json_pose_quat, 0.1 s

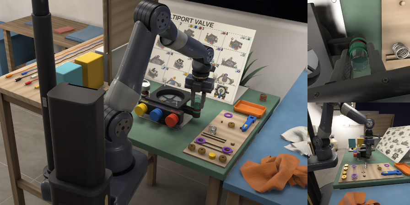R 452 -209 93, 0 0 -100, -5 -100 0, 30. Base. Camera -966 -470 870, 84 27 -48, 32 -95 4
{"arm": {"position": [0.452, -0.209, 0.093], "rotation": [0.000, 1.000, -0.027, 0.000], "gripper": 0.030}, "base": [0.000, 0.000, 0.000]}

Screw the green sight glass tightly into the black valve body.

{"arm": {"rotation": [0.000, 0.963, -0.268, 0.000], "gripper": 0.020}}
